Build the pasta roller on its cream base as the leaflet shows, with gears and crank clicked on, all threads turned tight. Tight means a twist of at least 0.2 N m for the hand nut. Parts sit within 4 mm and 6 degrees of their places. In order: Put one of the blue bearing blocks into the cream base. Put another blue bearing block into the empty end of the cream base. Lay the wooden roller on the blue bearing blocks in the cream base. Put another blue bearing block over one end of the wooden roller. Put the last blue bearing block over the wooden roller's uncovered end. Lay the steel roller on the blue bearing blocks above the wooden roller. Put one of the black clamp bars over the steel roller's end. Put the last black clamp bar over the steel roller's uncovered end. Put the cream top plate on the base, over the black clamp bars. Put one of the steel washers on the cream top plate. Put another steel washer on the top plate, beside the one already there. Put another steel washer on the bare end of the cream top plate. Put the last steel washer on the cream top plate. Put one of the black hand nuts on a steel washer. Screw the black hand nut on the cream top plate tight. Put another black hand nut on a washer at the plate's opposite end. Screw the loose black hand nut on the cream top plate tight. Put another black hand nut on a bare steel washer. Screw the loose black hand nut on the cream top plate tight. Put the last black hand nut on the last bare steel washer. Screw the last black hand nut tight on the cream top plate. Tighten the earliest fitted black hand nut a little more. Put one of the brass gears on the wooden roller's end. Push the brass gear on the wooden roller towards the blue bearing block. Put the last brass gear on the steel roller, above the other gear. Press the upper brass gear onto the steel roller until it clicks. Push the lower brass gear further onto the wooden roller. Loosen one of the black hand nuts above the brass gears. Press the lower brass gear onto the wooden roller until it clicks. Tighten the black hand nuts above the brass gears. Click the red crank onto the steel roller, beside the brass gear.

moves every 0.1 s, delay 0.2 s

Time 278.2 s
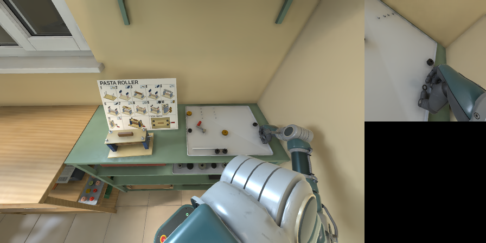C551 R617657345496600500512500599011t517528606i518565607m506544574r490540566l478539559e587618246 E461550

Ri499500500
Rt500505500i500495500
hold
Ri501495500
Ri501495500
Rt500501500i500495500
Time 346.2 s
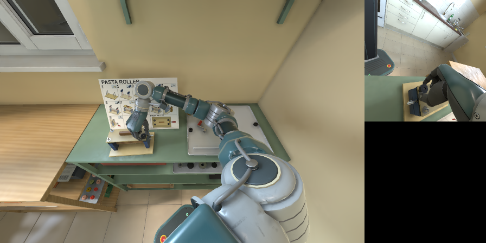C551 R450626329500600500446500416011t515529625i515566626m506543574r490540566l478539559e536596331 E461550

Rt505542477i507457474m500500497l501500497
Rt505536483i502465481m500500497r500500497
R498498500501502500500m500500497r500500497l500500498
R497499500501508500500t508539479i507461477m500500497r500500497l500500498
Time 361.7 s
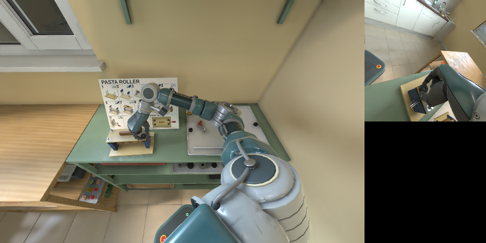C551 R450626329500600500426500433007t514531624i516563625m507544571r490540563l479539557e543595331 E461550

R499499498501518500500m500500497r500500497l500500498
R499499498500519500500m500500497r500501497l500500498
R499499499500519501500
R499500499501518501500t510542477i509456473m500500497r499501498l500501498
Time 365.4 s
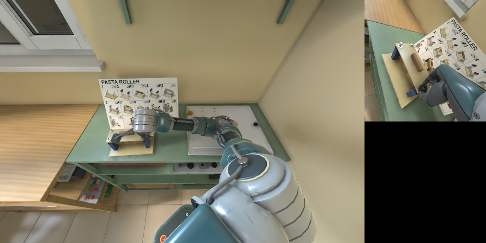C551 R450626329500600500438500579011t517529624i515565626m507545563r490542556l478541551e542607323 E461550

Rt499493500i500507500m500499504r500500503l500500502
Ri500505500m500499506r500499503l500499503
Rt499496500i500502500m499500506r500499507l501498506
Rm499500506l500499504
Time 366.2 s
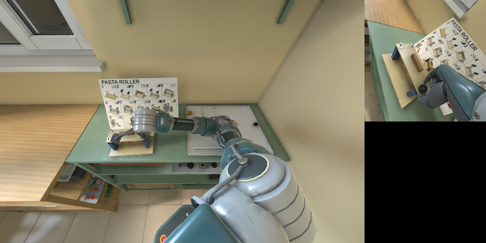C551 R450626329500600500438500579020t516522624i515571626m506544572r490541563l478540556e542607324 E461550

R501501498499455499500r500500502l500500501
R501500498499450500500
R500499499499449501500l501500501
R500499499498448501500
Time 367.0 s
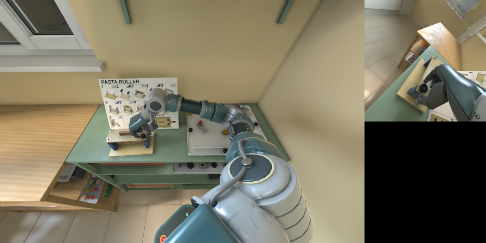C551 R450626329501600501403501477020t515522624i515571626m506543574r490540566l479540559e551594329 E461550

R500499499499460501500
R500499499499480500500
hold
hold
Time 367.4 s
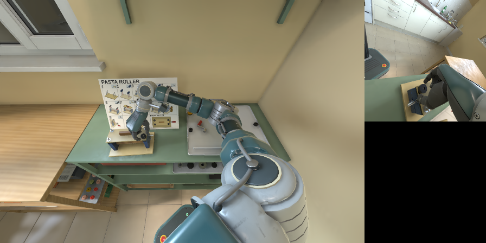C551 R450625329500600500440500420020t515522624i515571626m506543574r490540566l479540559e539593332 E461550

hold
hold
hold
hold
hold
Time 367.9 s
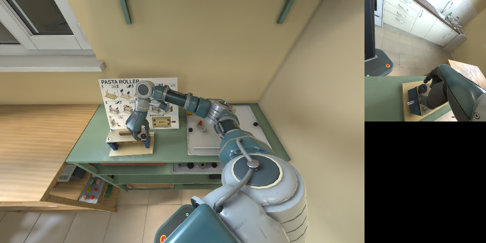C551 R450625329500600500444500417020t515522624i515571626m506543574r490540566l479540559e537593332 E461550

hold
R500500498
R500501498
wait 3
R501500499
R501500499500503501500t500502500i500497500
R501500498501517501500t500504500i500494500
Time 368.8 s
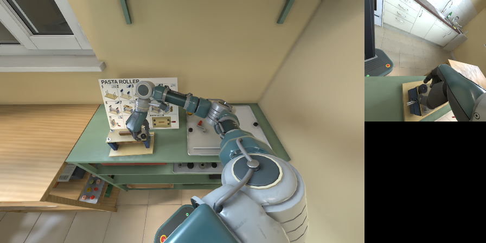C551 R450626329500600500444500417020t515522624i515571626m506543574r490540566l479540559e537593332 E461550

R501500497501529500500
R501500498500522500500t500504500i500494500
Rt500503500i500499499
Rt500503500i500499499
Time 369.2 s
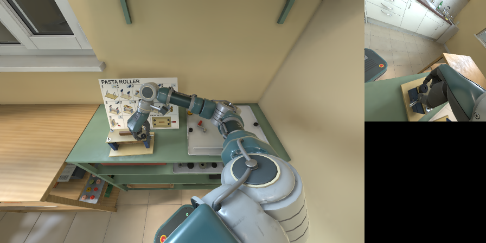C551 R450626329500600500427500432015t515526624i515567626m507543574r490540566l479540559e544594331 E461550

Rt500503500
Rt500504500
Rt500506499i501493499
Rt502523492i504476492m500500498r500500498l500500498
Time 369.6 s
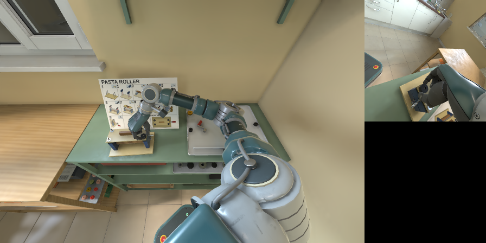C551 R450626329500600500422500437011t515529624i515567625m507544574r490540566l479540559e545594331 E461550

Rt504537482i507462481m500500497r500500497
R500499498500501500500t505541477i508458476m500500497l500500497
R500499498500507500500t506542477i509458476m500500497r500500497
R500499498501513500500i508458476m500500497r500500497l501501498
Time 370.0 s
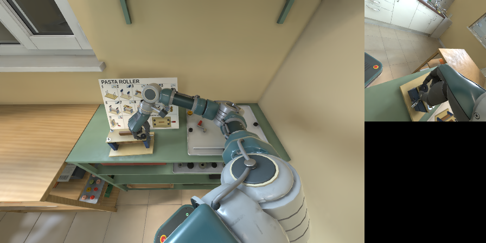C551 R450626329500600500422500437007t515532624i516565625m507544572r490540564l479540558e545594331 E461550

R499499498501517500500m500500497l501501498
R499499498501518500500m500500497r500500497l500501498
R499499498500518501500
R499499498500518501500m500500497r499500497l500500498
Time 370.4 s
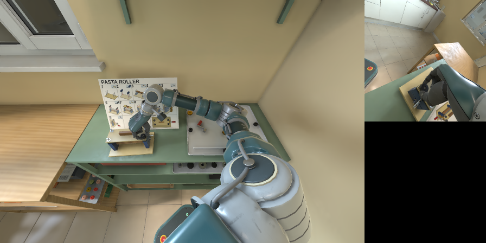C551 R450626329500600500413500451007t514532624i516564625m507544568r491540561l479540555e548594330 E461550

R499499498501518500500
R499499499501517500500m500500497r500501498l500501498
R499499499501517500500
R499499499500518500500
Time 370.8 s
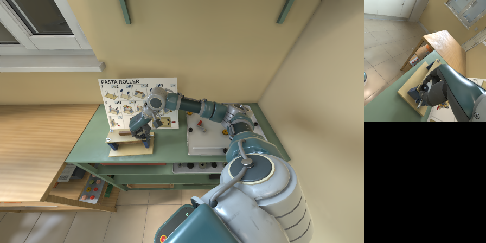C551 R450626329499600500403499476006t513533624i516565625m507544565r490540558l479541553e552594329 E461550

R499499499500518500500t509541477m500501499r499501499
R500499499501518500500
R500499499501518500500
R499499499500518500500r500502499
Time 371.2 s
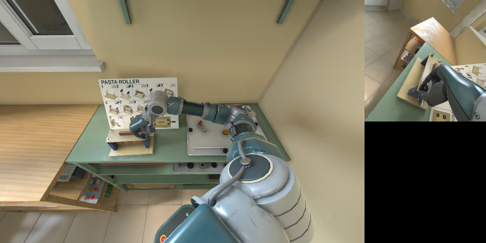C551 R450626329499600500400499502007t514533624i516564625m507544563r490541557l478542551e555595328 E461550

R499499499500518500500
R500499499501518500500
R500499499501518500500
R500499499501517499500
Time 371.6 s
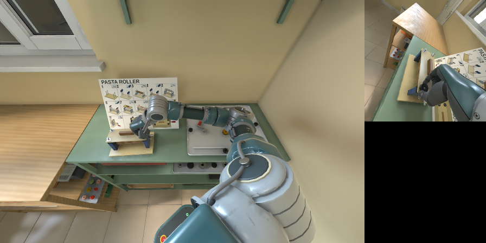C551 R450626329499600500404499528007t515533624i516565625m507545563r490543556l478542551e554597327 E461550

R500499499500517499500
R500498499500518500500
R500498499501518500500
R500498499501518500500
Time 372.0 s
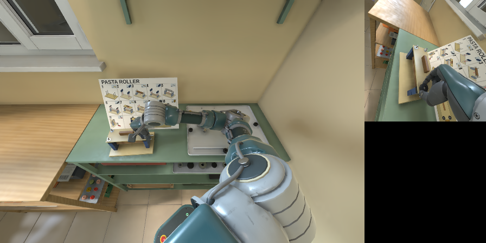C551 R450626329500600500415500552007t515533624i516565625m507545563r490543556l478542551e551600326 E461550

R500498499501517500500
R500498500501516500500
R500498500500510500500
R500498499500504500500
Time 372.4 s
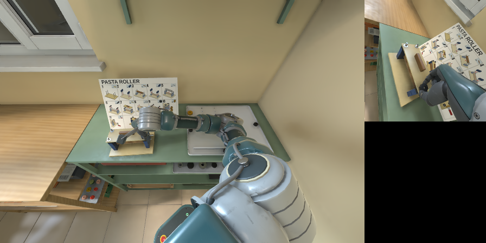C551 R450626329499600500431499573007t516533624i516565625m507545563r490543556l478542551e546604325 E461550

hold
hold
Rt505532485i506466484
Rt501512497i501488497
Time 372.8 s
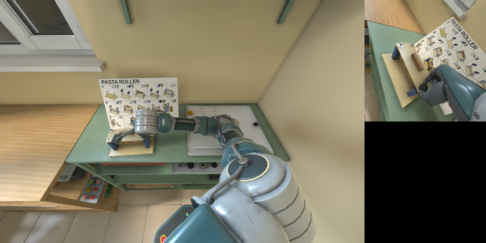C551 R450626329499600500438499579007t516533624i516565625m507545563r490543556l478542551e544606324 E461550

Rt500499500i500501500
Ri500501500
Rt500499500i501502500
Rt500499500i501502500
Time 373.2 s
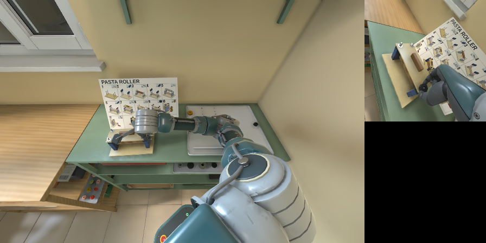C551 R450626329499600500438499579010t517530624i515566625m507545563r490543556l478542551e544605324 E461550

Rt499494500i500505500m500500502r500499501l500499501
Rt499491500i500505500m500499506r500499502l500500503
Rt499494500i499503500m500498507r500498506l500498505
Ri499499500m500499507r500499504l500499503
Rm499500506r500498506l501497504
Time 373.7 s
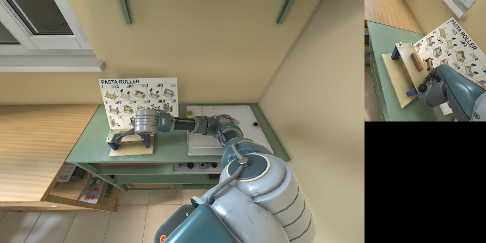C551 R450626329499600500438499579018t516525624i516571625m507544565r490542557l478541552e543605324 E461550

R499500500500500499500r500499505l501499503
R498500501500497498500t499501500
R499500500500479499500l500500502e516486505
R500500498499460499500r500500501
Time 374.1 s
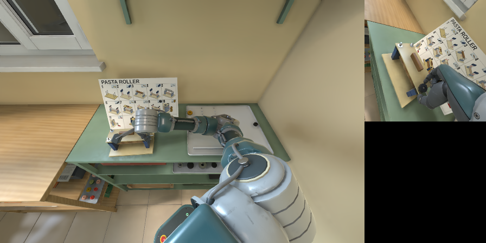C551 R450626329500600500438500579020t516522624i515571625m506543573r490540564l479539558e543605324 E461550

R502500498499451500500
R501500498498449500500
R500499499498449500500
R499499499498449501500
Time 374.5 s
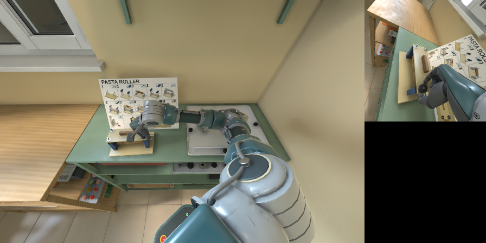C551 R450626329502600500409501541019t515523624i515571625m506543573r490540566l478539559e552598327 E461550

R499499499498448501500
R499498499498448501500
R500498499499449500500
R500498499499452500500
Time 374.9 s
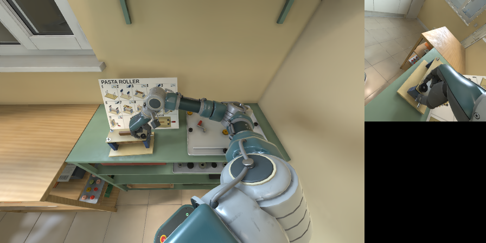C551 R450626329501600500405501467019t515523624i515571625m506543573r490540566l478539560e550593330 E461550

R500499499499469500500
hold
hold
hold
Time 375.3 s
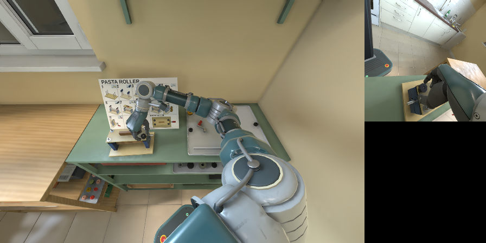C551 R450626329501600500443500418019t515523624i515571625m506543573r490540566l478539560e538592332 E461550

hold
hold
R499499498
hold
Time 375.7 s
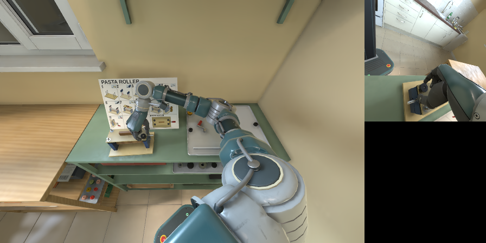C551 R450626329501600500444500417019t515523624i515571625m506543573r490540566l478539560e537592333 E461550

hold
hold
R499500498500500501500
R499501497500503501500t500502500i500497500
R499501497501517501500t500505500i500495500
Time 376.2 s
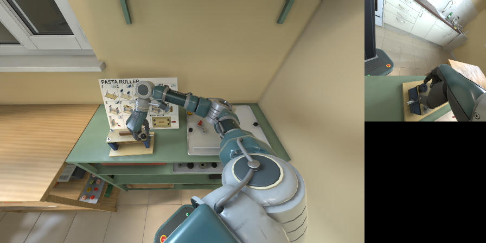C551 R450626329501600500444500417019t515523624i515571625m506543573r490540566l478539560e537592333 E461550

R500500497501528500500i500494500
R501500497500521500500t500504500i500494500
Rt500499500i500494500
Ri500494500
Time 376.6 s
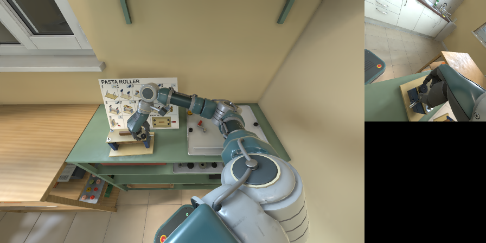C551 R450626329500600500425500434013t515527624i515566626m506543574r490540566l478539560e543593331 E461550

Rt501510498i501491497
Rt503529490i504476489m500500498r500500497l501501498
Rt505543480i508463479m500500497
R500499499t506545476i509460476r500500497l501501497
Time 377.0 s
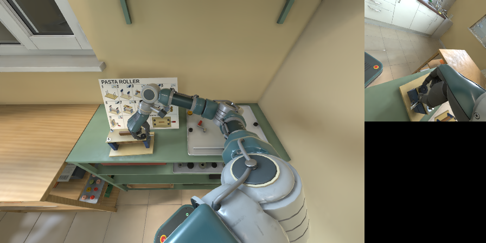C551 R450626328500600500423500436011t515527624i515562625m506543574r490540566l478539559e544593331 E461550

Ri509460476m500500497r500500497
Rm500500497r500500497l501500498
Ri509459475m500500497r500500497l500500498
Rt505543477m500500497r500500497l500500498
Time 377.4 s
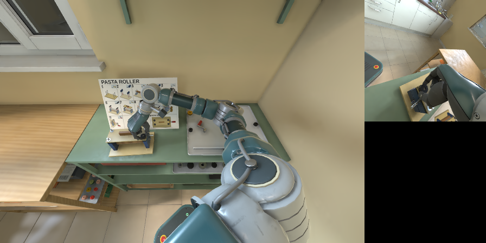C551 R450626329500600500423500436008t515530624i515562625m506544570r490540562l479540556e544593331 E461550

R499498498
Rm500500497r500501497l500501498
hold
Rm500500497l500501498
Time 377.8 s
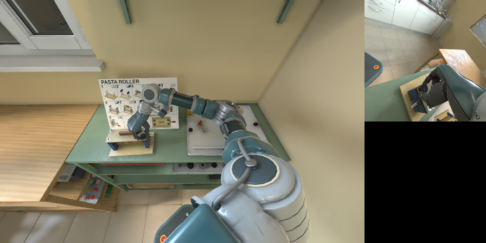C551 R450626329500600500423500436008t515530624i515562625m506544567r490540559l479540554e544593331 E461550

hold
R499498498501504500500m500501498r499501499l500501499
R499498498501511500500
R499498498500516501500
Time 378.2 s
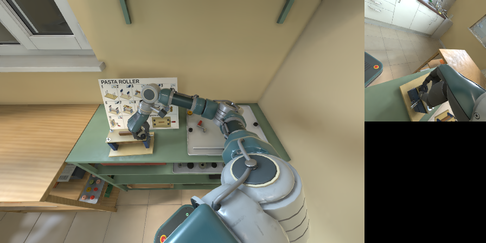C551 R450626328500600500423500437008t515530624i516562625m506544564r490541557l478541552e544593331 E461550

R499499498500518501500t507543477r500502499
R498499498501518500500
R498498498501518500500
R498499498500519500500
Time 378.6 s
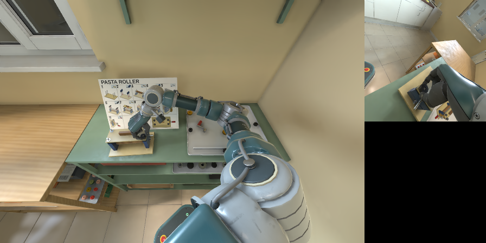C551 R449626328499600500410500456008t512530624i516562625m506545563r490543556l478542551e548593330 E461550

R498499498500519500500
R499498499501518500500
R499498499501518501500t512543477
R499499499501519501500
